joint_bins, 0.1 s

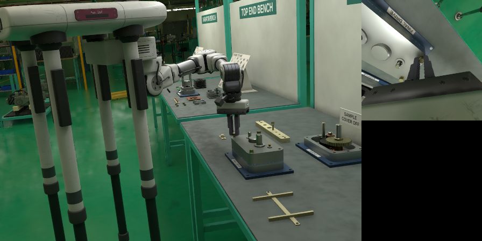R joints -16 97 88 136 84 86 31, 443 -265 918, 0 0 -100, -48 88 0, 12. Torso joints 637. Base. Camera -461 -1304 1309, 53 82 -23, 83 -56 -9

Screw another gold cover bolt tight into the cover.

128 125 126 129 129 131 170 1 127 128 128 128
